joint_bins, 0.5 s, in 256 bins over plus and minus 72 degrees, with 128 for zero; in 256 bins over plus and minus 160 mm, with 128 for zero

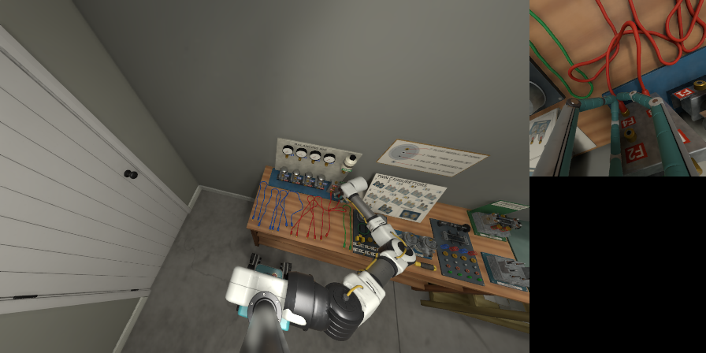R joints 57 48 -75 83 63 -69 1, 652 -366 48, 19 -1 -98, 81 56 15, 4, tips 0 -10 200, 10 -2 201, -3 -5 197. Torso joints 535. Base. Camera 35 7 1184, 49 13 -86, 25 -97 0

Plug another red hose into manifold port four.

128 128 128 128 128 128 128 70 128 128 128 128 128 128 128 128 128 128 128 128 128
